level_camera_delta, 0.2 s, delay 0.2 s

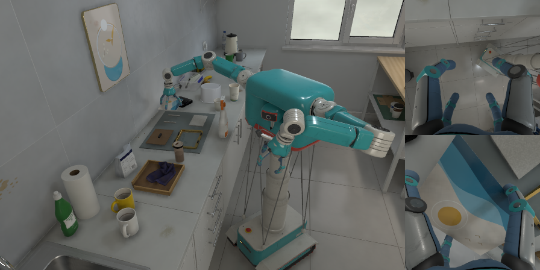R -264 863 1822, -1 100 0, -21 0 -98, 126, tips 0 -97 106, 73 0 122, 0 99 106, -66 0 123. L 229 687 898, -24 94 25, -34 -32 88, 87, tips 0 53 124, 47 0 124, 0 -47 124, -47 0 124. Base. Camera 1852, -3 53 85, 100 5 0

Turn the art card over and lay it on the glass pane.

R535484412500489500500t500499499i485500504m500500500r515500503 L454531551521514523478t500486500i490500500m500510500r510500500 B500500500
